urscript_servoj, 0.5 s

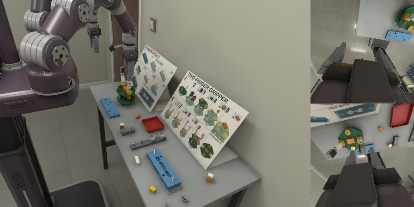R joints -41 52 10 74 0 45 40, 434 136 233, -1 0 -100, 0 -100 0, 44. L joints 44 23 22 107 0 29 -44, 320 438 277, 0 0 -100, 0 -100 0, 94. Torso joints 883. Base. Camera 73 -864 715, 40 74 -54, 90 -44 6
servoj([-0.7120, 0.9097, 0.1775, 1.2837, 0.0055, 0.7790, 0.7033]) # right
rq_move(136) # right
servoj([0.7646, 0.3976, 0.3785, 1.8635, -0.0005, 0.5021, -0.7642]) # left
rq_move(0) # left
set_torso([0.883])
set_base([0.000, 0.000, 0.0000])

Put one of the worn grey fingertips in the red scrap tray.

servoj([-0.7097, 0.9771, 0.1977, 1.2500, 0.0055, 0.7185, 0.6977]) # right
rq_move(144) # right
servoj([0.7647, 0.3968, 0.3788, 1.8644, -0.0004, 0.5018, -0.7644]) # left
set_base([0.000, 0.000, 0.0003])
